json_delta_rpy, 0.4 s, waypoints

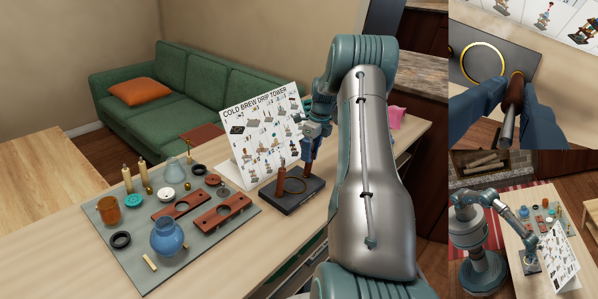R 566 -446 115, 0 0 -100, 29 -96 0, 24. Base. Camera -33 223 713, 73 -39 -56, -47 -88 0

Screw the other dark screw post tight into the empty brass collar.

{"arm": {"position": {"x": 0.9, "y": -1.1, "z": 3.7}, "rotation": {"roll": 0.1, "pitch": 0.1, "yaw": 0.0}, "grip": 0.38}, "base": {"forward": 0.1, "left": -0.2, "turn_left": 0.0}}
